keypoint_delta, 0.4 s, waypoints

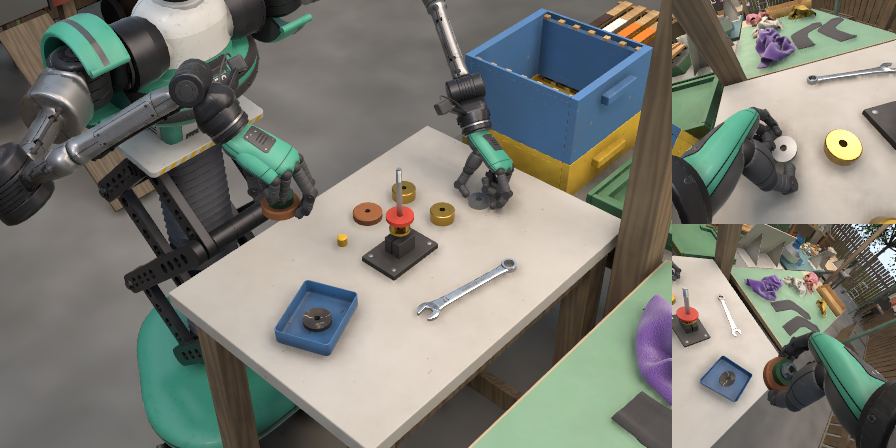R -127 825 1039, 0 100 1, 94 0 -34, 50, tips 15 13 125, 24 78 125, 6 78 126, -10 43 56, -22 42 51. L 212 1119 1381, -29 90 -33, -76 0 65, 30, tips 15 -16 110, 15 -78 111, 6 -44 74, -10 -40 65, -21 -39 59. Base. Camera 1941, -4 64 77, 100 6 0

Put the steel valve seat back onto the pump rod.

R500499500513501495485501506t501519497i499491499m500491498r500500500l500500500 L500503500518501485484501515t501488494i502511494m500500495r500500495l501499495 B500500500
